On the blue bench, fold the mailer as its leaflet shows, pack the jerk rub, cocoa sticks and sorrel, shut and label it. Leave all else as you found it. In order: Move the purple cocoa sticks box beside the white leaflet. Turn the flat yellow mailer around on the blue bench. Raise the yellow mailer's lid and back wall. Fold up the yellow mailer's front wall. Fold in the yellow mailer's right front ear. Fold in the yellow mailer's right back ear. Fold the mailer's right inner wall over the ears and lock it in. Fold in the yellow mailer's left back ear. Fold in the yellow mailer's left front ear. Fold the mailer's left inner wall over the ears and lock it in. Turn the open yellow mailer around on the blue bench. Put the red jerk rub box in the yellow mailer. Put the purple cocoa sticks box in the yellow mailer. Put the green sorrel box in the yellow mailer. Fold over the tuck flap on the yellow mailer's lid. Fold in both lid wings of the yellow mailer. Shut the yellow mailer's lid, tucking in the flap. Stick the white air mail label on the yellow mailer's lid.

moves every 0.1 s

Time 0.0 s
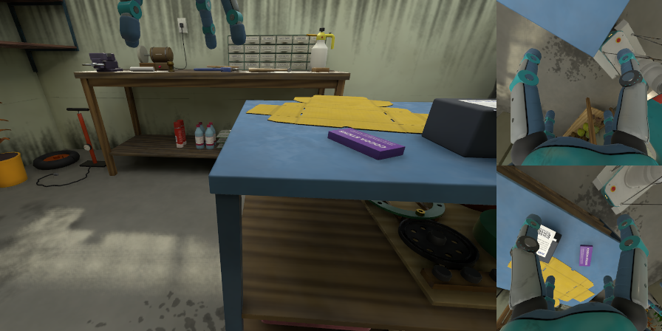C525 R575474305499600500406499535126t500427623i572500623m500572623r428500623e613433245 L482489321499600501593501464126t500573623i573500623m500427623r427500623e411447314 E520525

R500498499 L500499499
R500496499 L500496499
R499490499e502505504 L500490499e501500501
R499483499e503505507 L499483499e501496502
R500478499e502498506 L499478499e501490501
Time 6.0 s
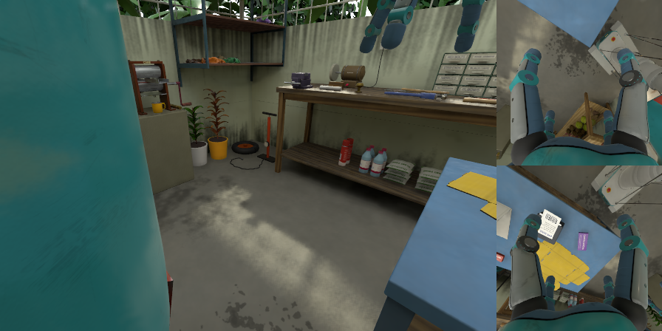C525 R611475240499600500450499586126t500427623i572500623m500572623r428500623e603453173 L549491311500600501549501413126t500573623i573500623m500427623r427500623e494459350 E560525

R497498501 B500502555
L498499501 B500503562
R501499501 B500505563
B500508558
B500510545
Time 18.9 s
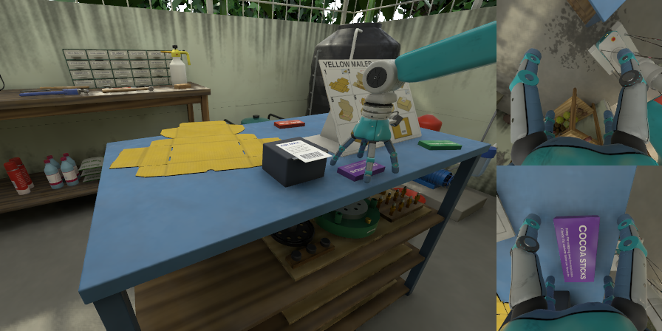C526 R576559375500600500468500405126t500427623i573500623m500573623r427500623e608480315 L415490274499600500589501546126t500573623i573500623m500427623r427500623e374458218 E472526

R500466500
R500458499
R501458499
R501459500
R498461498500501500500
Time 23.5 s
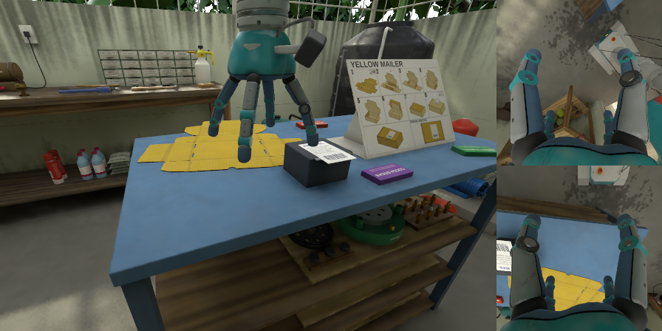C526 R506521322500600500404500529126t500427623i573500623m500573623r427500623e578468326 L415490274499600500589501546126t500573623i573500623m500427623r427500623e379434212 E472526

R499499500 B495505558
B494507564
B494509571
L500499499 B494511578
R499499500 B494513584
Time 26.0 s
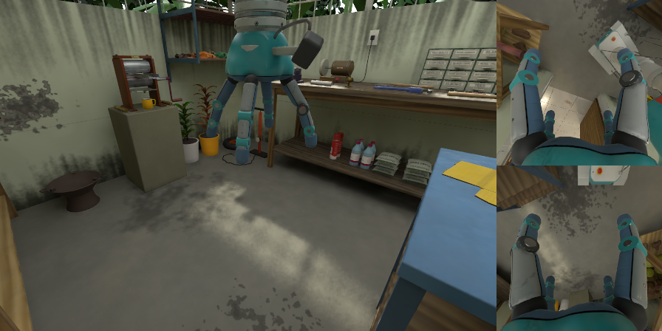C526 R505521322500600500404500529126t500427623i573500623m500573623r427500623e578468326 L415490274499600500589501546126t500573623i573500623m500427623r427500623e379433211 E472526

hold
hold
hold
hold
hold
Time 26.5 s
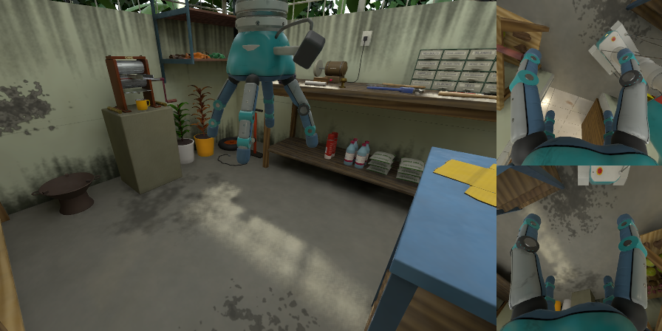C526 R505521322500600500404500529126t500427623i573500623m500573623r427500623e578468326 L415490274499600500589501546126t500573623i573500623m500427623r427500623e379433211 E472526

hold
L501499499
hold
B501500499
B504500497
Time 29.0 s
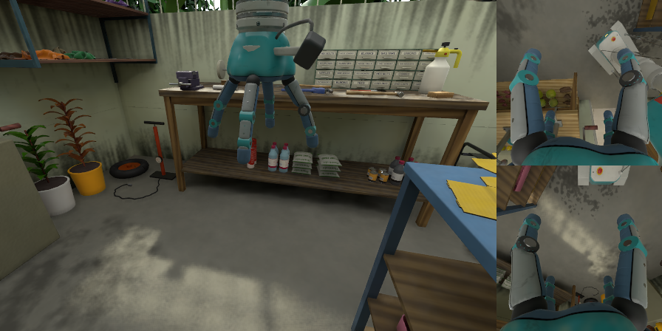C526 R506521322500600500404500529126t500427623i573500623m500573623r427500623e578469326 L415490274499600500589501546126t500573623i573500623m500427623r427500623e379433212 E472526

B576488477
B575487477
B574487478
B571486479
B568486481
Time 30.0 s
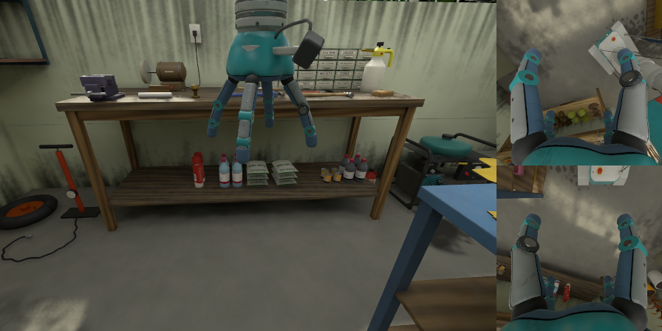C526 R505521322500600500404500529126t500427623i573500623m500573623r427500623e578468327 L415490274499600500589501546126t500573623i573500623m500427623r427500623e378433215 E472526

B545483495
B540483497
R502498498 B535482500
B530482503
B525481507
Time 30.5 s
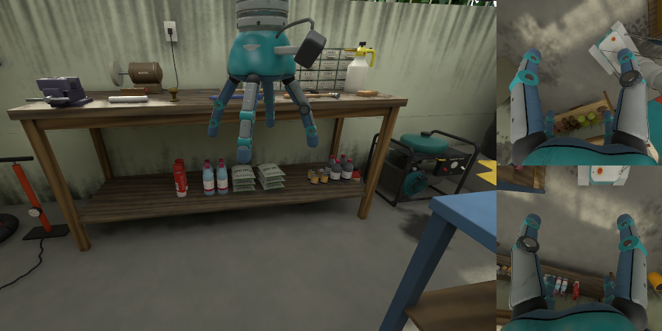C526 R506521322500600500404500529126t500427623i573500623m500573623r427500623e578468326 L415490274499600500589501546126t500573623i573500623m500427623r427500623e379433211 E472526

B519481510
B512480513
B506480516
R500498498
hold
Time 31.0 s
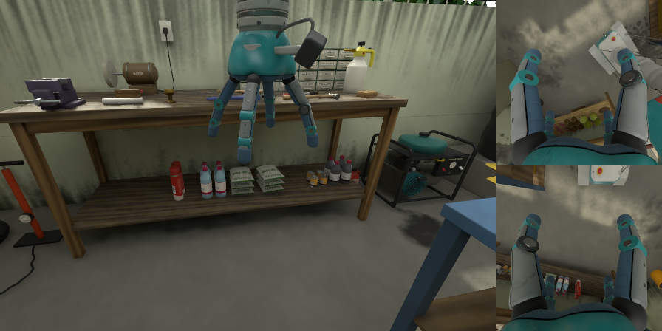C526 R506521322500600500404500529126t500427623i573500623m500573623r427500623e578468326 L415490274499600500589501546126t500573623i573500623m500427623r427500623e379433211 E472526

hold
hold
hold
hold
hold
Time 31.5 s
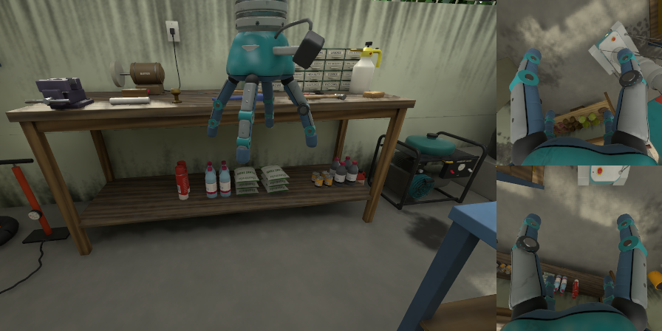C526 R505521322500600500404500529126t500427623i573500623m500573623r427500623e578468326 L415490274499600500589501546126t500573623i573500623m500427623r427500623e379433211 E472526

hold
B500500500
B500500499
B498500493
B498500486
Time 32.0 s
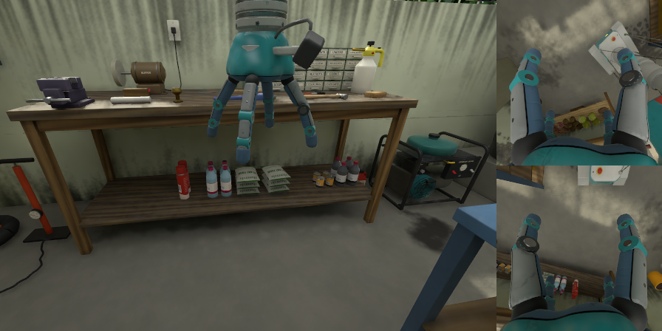C526 R505521322500600500404500529126t500427623i573500623m500573623r427500623e579468325 L415490274499600500589501546126t500573623i573500623m500427623r427500623e380433211 E472526

B499500481
B501499476
B502498471
R501499501 B503497468
R501499500 L501499500 B504496464
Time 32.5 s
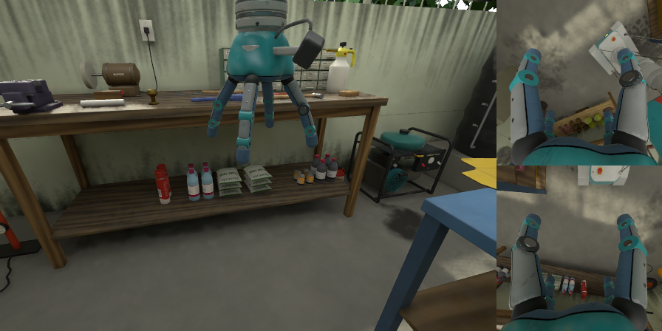C526 R505521322500600500404500529126t500427623i573500623m500573623r427500623e578468326 L415490274499600500589501546126t500573623i573500623m500427623r427500623e379433211 E472526

B505495461
L500499501 B505493458
B505492453
R501499500 B505490449
L501499500 B506488446
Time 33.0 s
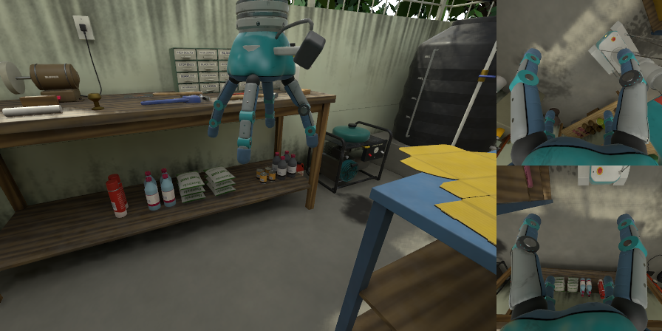C526 R506521322500600500404500529126t500427623i573500623m500573623r427500623e578469326 L415490274499600500589501546126t500573623i573500623m500427623r427500623e379433212 E472526

B507486442
B508484441
B508481441
B508479441
B509476441
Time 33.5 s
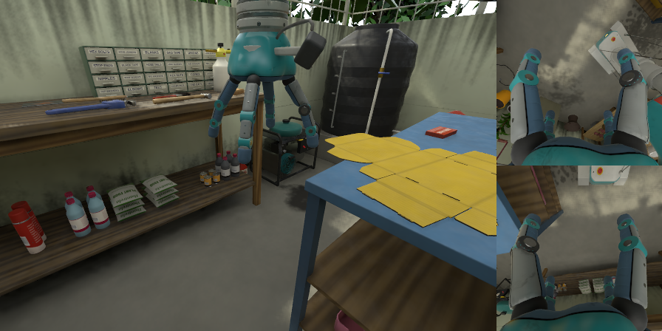C526 R506521322500600500404500529126t500427623i573500623m500573623r427500623e578469326 L415490274499600500589501546126t500573623i573500623m500427623r427500623e379433212 E472526

B511473440
L501499501 B512471439
R501499500 B513468438
B515466439
B516464438
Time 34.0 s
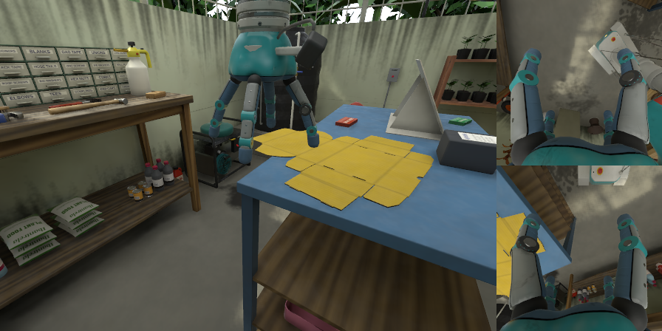C526 R506521322500600500404500529126t500427623i573500623m500573623r427500623e578468326 L415490274499600500589501546126t500573623i573500623m500427623r427500623e379433212 E472526

B517462435
B517459435
B516457436
B515454437
B515451439
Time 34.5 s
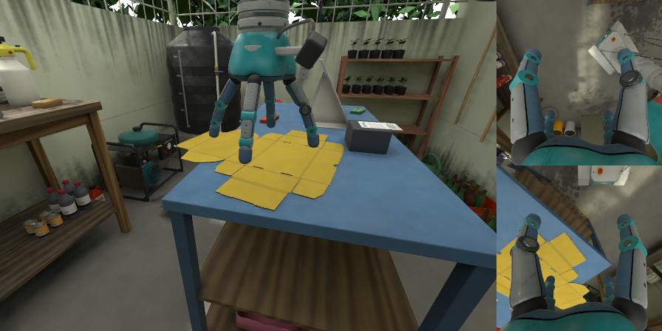C526 R506521322500600500404500529126t500427623i573500623m500573623r427500623e578468326 L415490274499600500589501546126t500573623i573500623m500427623r427500623e379433212 E472526

B515449439
B514447440
L501499500 B513444442
B512442446
B512439449
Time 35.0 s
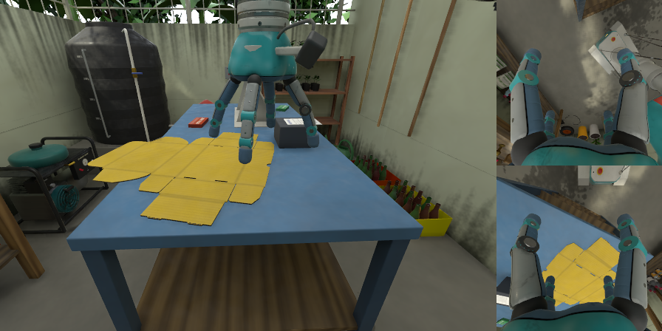C526 R506521322500600500404500529126t500427623i573500623m500573623r427500623e579468326 L415490274499600500589501546126t500573623i573500623m500427623r427500623e379433212 E472526

B511437451
R500499501 B510434454
B509432458
B508430462
B507428466
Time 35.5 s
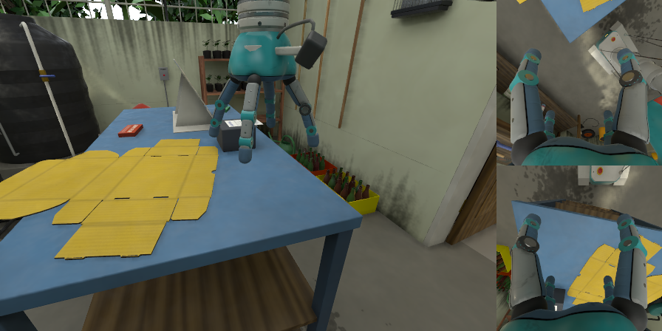C526 R506521323500600500404500529126t500427623i573500623m500573623r427500623e579468326 L415490274499600500589501546126t500573623i573500623m500427623r427500623e379433212 E472526

B507426470
B506424474
B504422479
B503421485
B502419490
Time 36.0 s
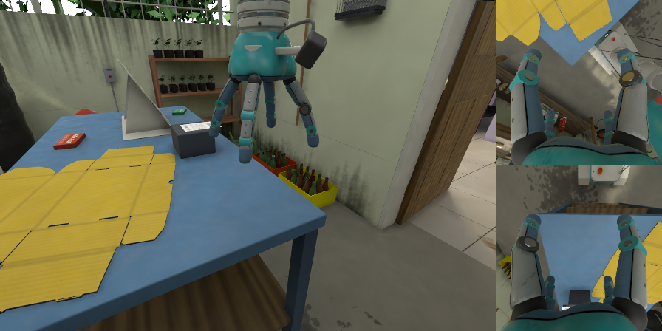C526 R506521323500600500404500529126t500427623i573500623m500573623r427500623e579468326 L415490274499600500589501546126t500573623i573500623m500427623r427500623e379433212 E472526

B500418495
L501498498 B500416500
B500416502
B500415503
hold
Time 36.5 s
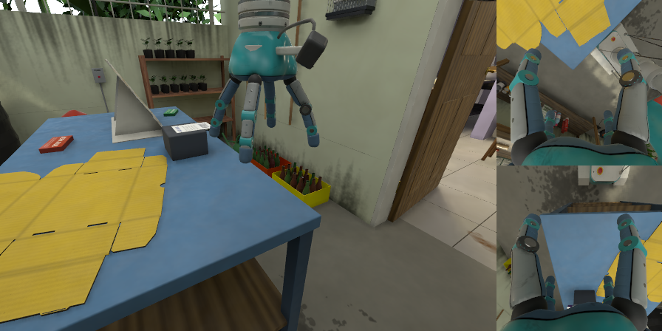C526 R506521322500600500404500529126t500427623i573500623m500573623r427500623e578468326 L415490274499600500589501546126t500573623i573500623m500427623r427500623e379433212 E472526

hold
hold
hold
hold
hold
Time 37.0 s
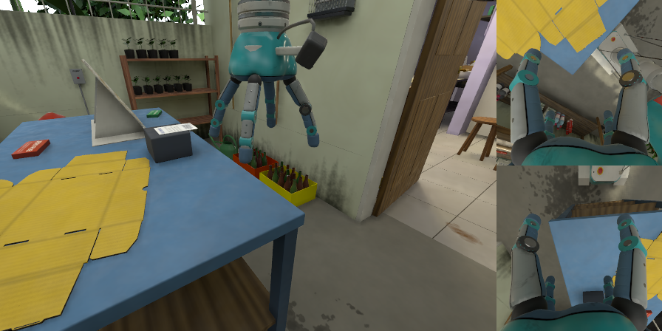C526 R506521323500600500404500529126t500427623i573500623m500573623r427500623e578468325 L415490274499600500589501546126t500573623i573500623m500427623r427500623e379433211 E472526

hold
L500497495
hold
hold
R500500502 L500500502 B500500503
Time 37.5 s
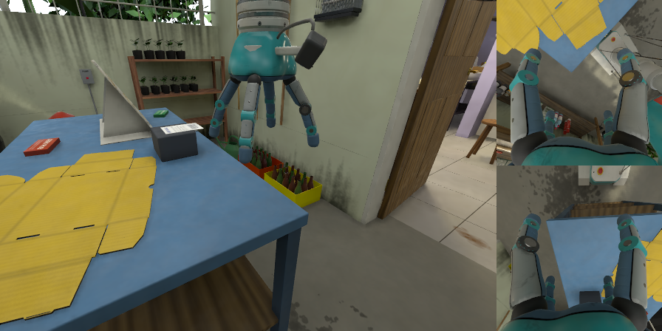C526 R506521323500600500404500529126t500427623i573500623m500573623r427500623e580468325 L415490274499600500589501546126t500573623i573500623m500427623r427500623e379433215 E472526

R495498499500499500500 L496499497500499500500 E512498
R493496494501498499500 L496497487501498500500 E538495
R493497495 L497496491 E569490
R499501503 L499501503 E591487
R504500502500501500500 L502500505500501500500 E593487
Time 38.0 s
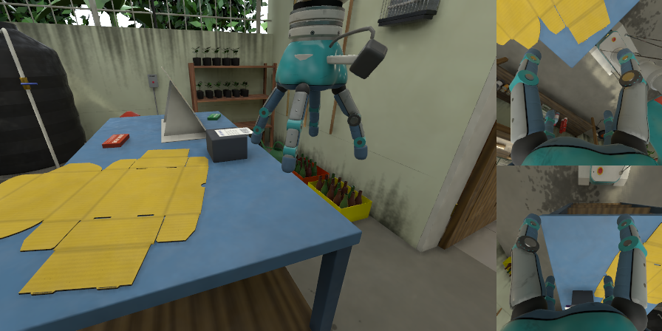C524 R527522319501600500413501549126t500427623i573500623m500573623r427500623e598469306 L427491291499600500596501527126t500573623i573500623m500427623r427500623e379434238 E485524

R506498496500502501500 L504497500500502500500 E574490
R504497495 L504497498
R502499498 L502499501
R501500501 L501500503
R501499499
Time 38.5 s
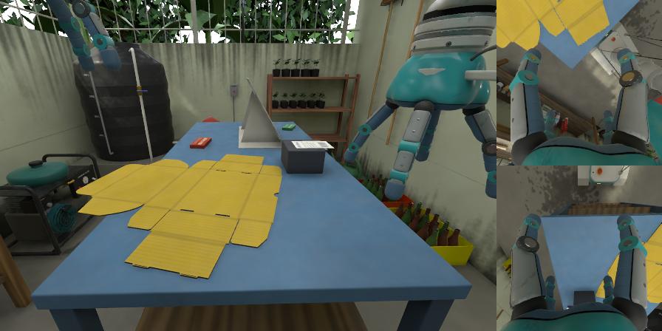C522 R551523308500600500429500570126t500427623i573500623m500573623r427500623e617470277 L449492309499600500600501500126t500573623i573500623m500427623r427500623e388435269 E500522

hold
hold
hold
L501499499
L503499498499500498500
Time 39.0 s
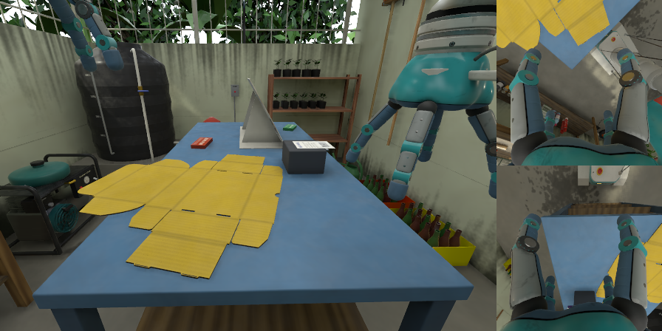C522 R552523308500600500429500571126t500427623i573500623m500573623r427500623e618470277 L449492309499600500600501500126t500573623i573500623m500427623r427500623e388435270 E500522

L508501497498500495500
L515503496497500491500
L522504494495499487500
L527504493493498483500
L532502493491497480500e499513506
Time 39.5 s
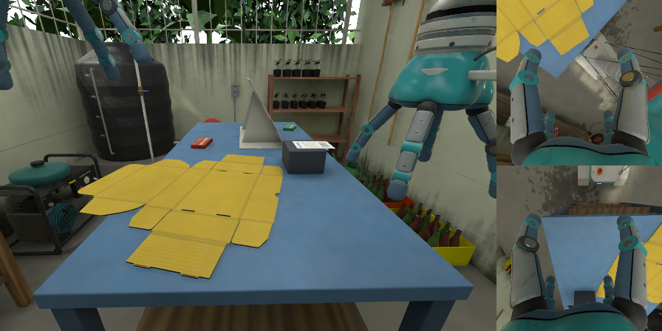C522 R552523308500600500429500571126t500427623i573500623m500573623r427500623e618470277 L459494306519598492598482501126t500573623i573500623m500427623r427500623e387440272 E500522

L537499494490496476500e500515507
L541495496488493473500e498520507
L543490499487490470500e497523507
L542483504486487468500
L539477512484483466500
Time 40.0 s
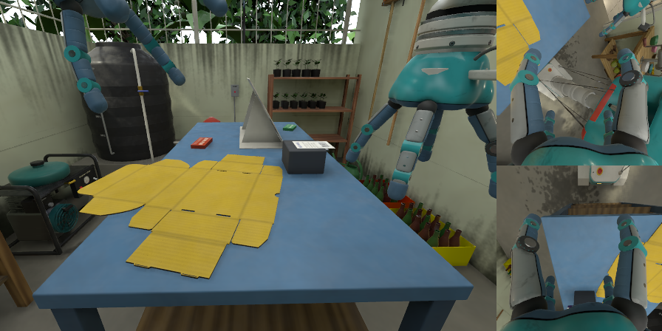C522 R552523308500600500429500571126t500427623i573500623m500573623r427500623e618470277 L482490305566572479575438524126t500573623i573500623m500427623r427500623e387450276 E500522

L533473521482479465500e496532505
L524471532481475465500e494533502
L513472544479472466500e495535501
L499478555476468467500e496539500
L487487562471465470500e496541498
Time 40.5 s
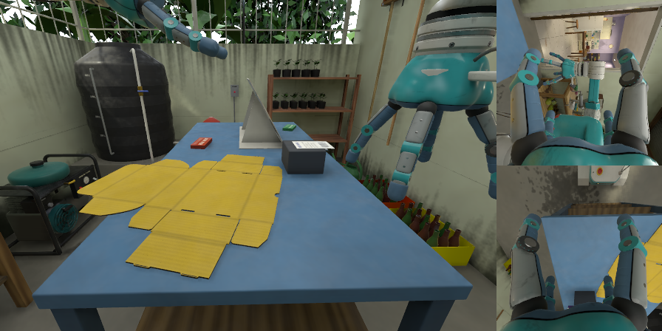C522 R552523308500600500429500571126t500427623i573500623m500573623r427500623e618471277 L493475326599512505505430571126t500573623i573500623m500427623r427500623e384469277 E500522

R499498500 L480496563464465472500e498538497
L480506558456468472500e504535500
L488512548449473471500
L499520535442478470500
L509526522438482469500
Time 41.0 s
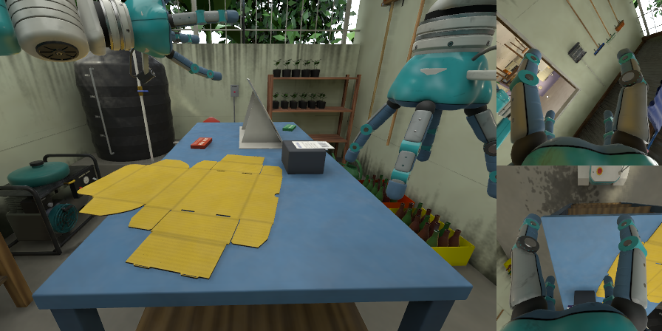C522 R552523308500600500429500571126t500427623i573500623m500573623r427500623e617470277 L486479356581495558443520580126t500573623i573500623m500427623r427500623e387485278 E500522

L514532511438484471500e520521508
L512537502441485476500e519519507
L505538496448485484500e515514505
L495535493457485492500e509509502
L485532492465485499500e505505501
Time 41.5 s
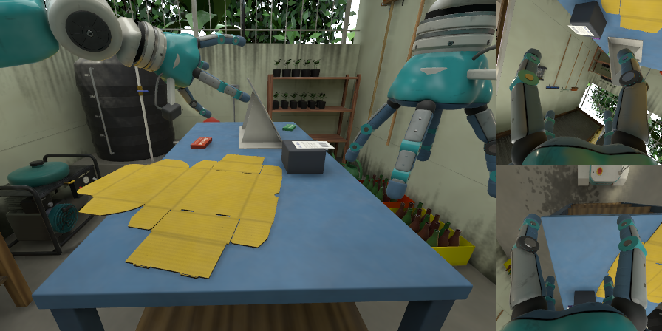C522 R552523308500600500429500571126t500427623i573500623m500573623r427500623e617470277 L489499359566535567453588500126t500573623i573500623m500427623r427500623e396493281 E500522

L477527492472485504500e501502500
L473524491476486507500e499501499
L471520490479487508500e498500499
R500499499 L472517488481489508500e498500499
L474514486482490508500e498500499
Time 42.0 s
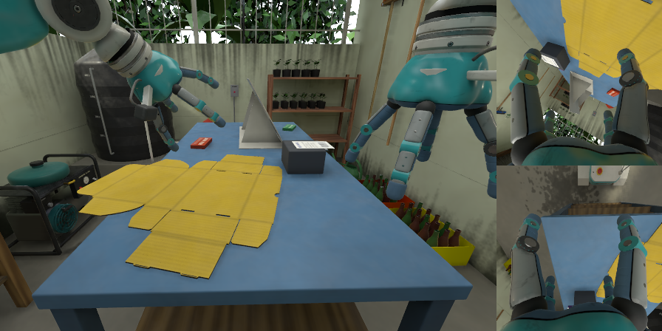C522 R552523308500600500429500571126t500427623i573500623m500573623r427500623e617470277 L475514354544569557451572451126t500573623i573500623m500427623r427500623e395494280 E500522

L476511485484490508500e499500499
L478509485486491507500e499501499
L482507486488493506500e498500499
L484505488490494505500e499500500
L487502490492495504500e500500500
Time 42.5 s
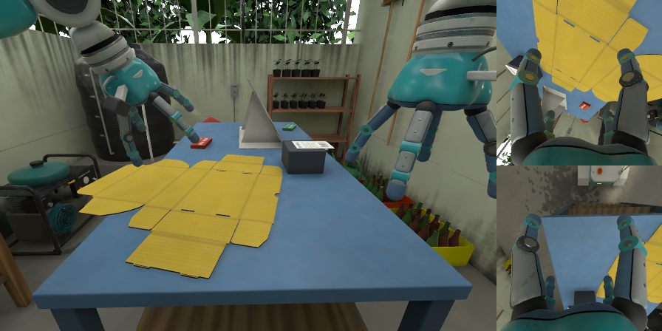C522 R552523308500600500429500571126t500427623i573500623m500573623r427500623e617470277 L464519347528585544453552429126t500573623i573500623m500427623r427500623e394494280 E500522

L491501491494497503500
L494500494496498502500
L496500496
hold
hold
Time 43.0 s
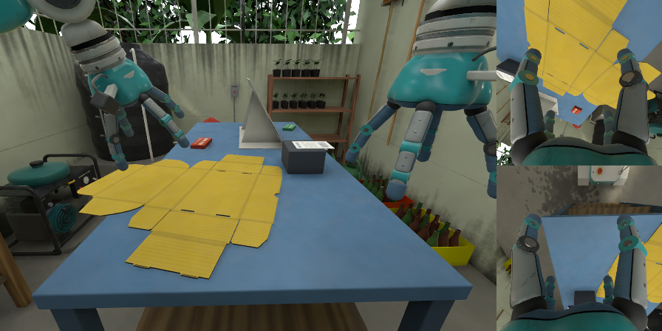C522 R552523308500600500429500571126t500427623i573500623m500573623r427500623e617470277 L460521344523590538454544423126t500573623i573500623m500427623r427500623e394494280 E500522

hold
hold
L500498499
L500497499
hold
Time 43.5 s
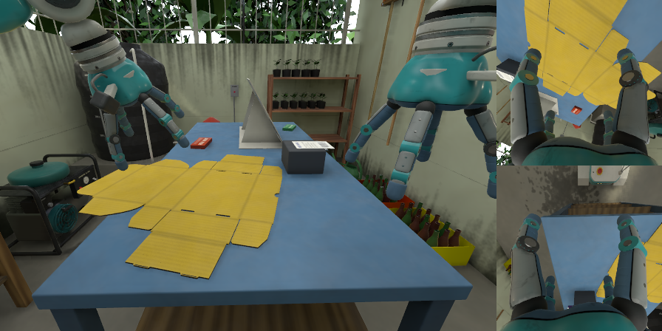C522 R552523308500600500429500571126t500427623i573500623m500573623r427500623e617470277 L460521344523590538454544423126t500573623i573500623m500427623r427500623e394494280 E500522

L500497498
hold
hold
hold
R496498505502501501500
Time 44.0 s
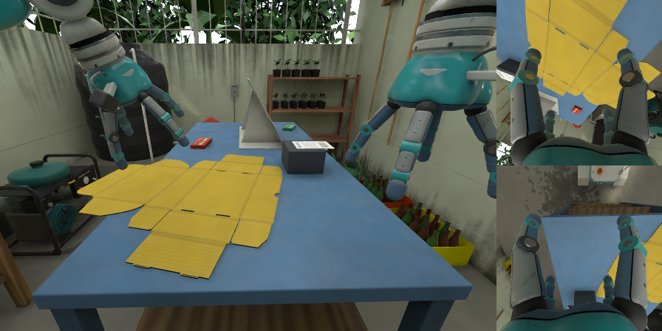C522 R552523308500600500429500571126t500427623i573500623m500573623r427500623e617470277 L460520343523590538454544423126t500573623i573500623m500427623r427500623e394494280 E500522

R487497518506502504500
R476494534511502508500e485511510 L500499500
R467491550515503511500e481517512
R461488561519505514500e474522514
R458485568521507516500e469525514
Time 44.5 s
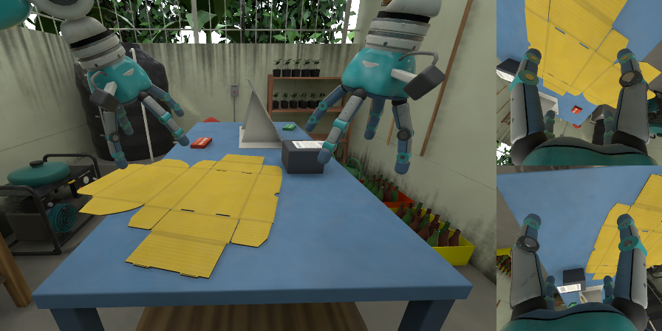C522 R540520326487598518434478572126t500427623i573500623m500573623r427500623e609476283 L460520344523590538454544423126t500573623i573500623m500427623r427500623e394494280 E500522

R460484570521509517500e465527513
R466485568520510516500e465527510
R473489561519510514500e465527507
R480495552516510512500e467526504
R486500541512509509500e471522501
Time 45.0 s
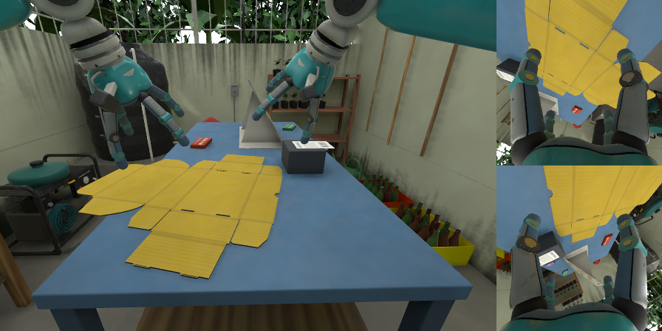C522 R520514365468577556460436566126t500427623i573500623m500573623r427500623e590490288 L460520344523590538454544423126t500573623i573500623m500427623r427500623e394494280 E500522

R491503530509507506500e476518500
R495503520506505504500e484512499
R498503510504503502500e492507499
Re498503499
hold
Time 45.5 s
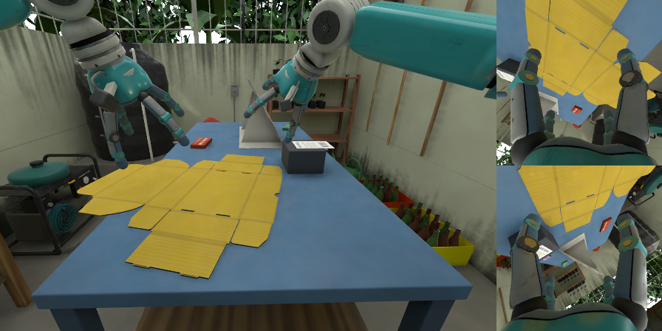C522 R518515376468569565470428562126t500427623i573500623m500573623r427500623e582495288 L460520344523590538454544423126t500573623i573500623m500427623r427500623e394494280 E500522

hold
hold
R500514499 L500515498
R500530498 L500531498499500501500
R500538498 L500538498
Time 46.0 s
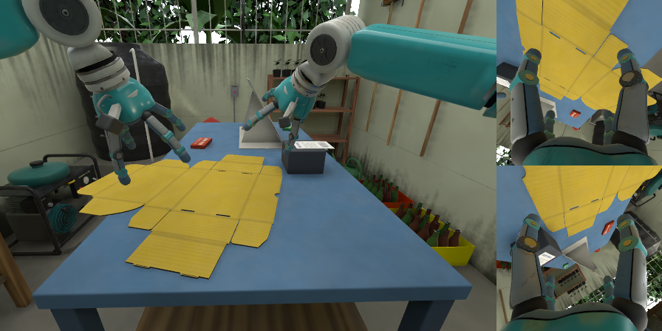C522 R518522375468569565470427562126t500427623i573500623m500573623r427500623e582499287 L460527343522590537454543423126t500573623i573500623m500427623r427500623e394497279 E500522

R500536499 L501536499
R500537498 L500537498
R500534498 L500534498
R501520499 L500521499
R500506499
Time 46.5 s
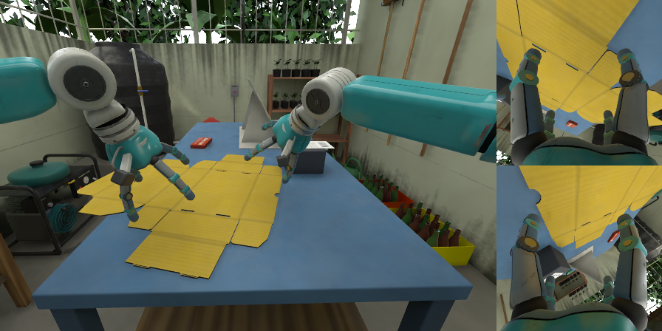C522 R518540375468569565470427562126t500427623i573500623m500573623r427500623e580507283 L460545343522590537454543423126t500573623i573500623m500427623r427500623e395506275 E500522

hold
hold
R499508500 L502511502
R498518501500501500500 L504523504500499500500
R498520500 L503524502
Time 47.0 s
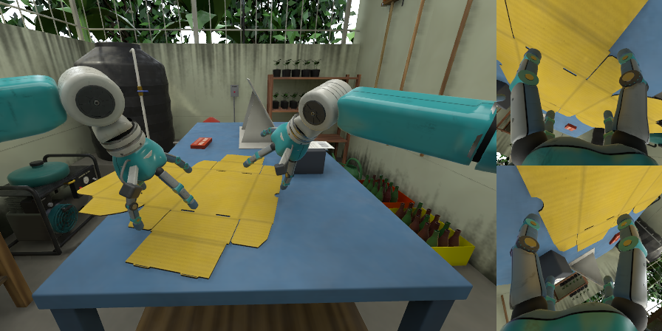C522 R517545376469569565470427562126t500427623i573500623m500573623r427500623e578509283 L461551344522590537454543422126t500573623i573500623m500427623r427500623e396508275 E500522

R499515500 L501516500
R500512499 L500508498
R500510499
R500506499
hold
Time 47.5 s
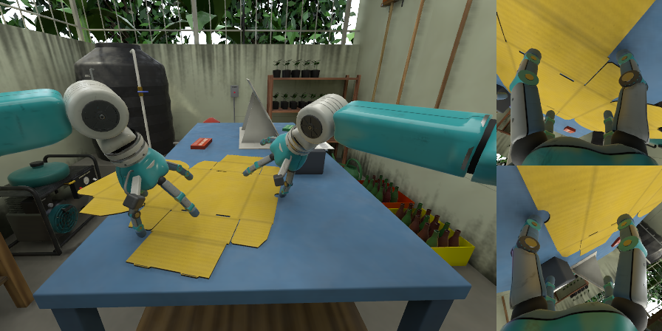C522 R517550376469569565470428562126t500429624i573500623m500573623r427500623e576511283 L461555345521590537454543422126t500572623i573500623m500427623r427500623e397510275 E500522

hold
R500504501501500501500
Lt500502499
Rt500497499
R499504501 L501501501
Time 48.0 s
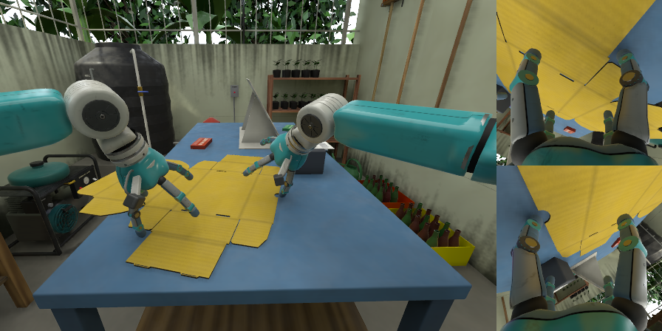C522 R517550376469569565470428562126t500429624i573500623m500573623r427500623e576510283 L461555345521590537454543422126t500572623i573500623m500427623r427500623e397510275 E500522

R495504501502500501500 L504501503
R490503501503499502500t500497499 L507500504
R485503495501498502500t500497499 L503500499501501499500
R483504486499496500500 L496500493t500499501
R480504475496493498500t500495498 L487500484t500499501
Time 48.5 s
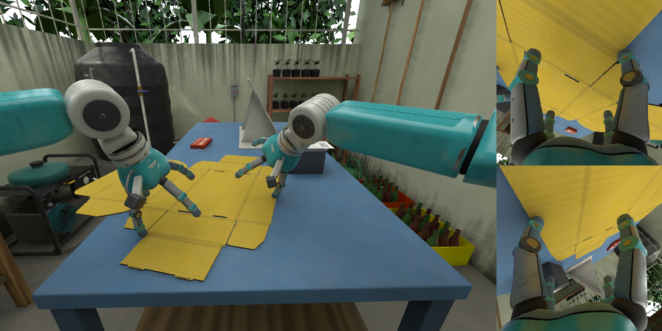C522 R511550372466570563466429561126t500431625i573500623m500573623r427500623e574511282 L461555344522590537453543423126t500573623i573500623m500427623r427500623e397510274 E500522

R478504465493491497500t500493497 L480500477
R478504459492490496500 L478500474
R479505457492489496500t500493497e505504498 L478500475500499500500t500499501
R482505455491489495500t500493497 L481500477500498500500t500498501
R484505452490489494500 L483499479500497499500
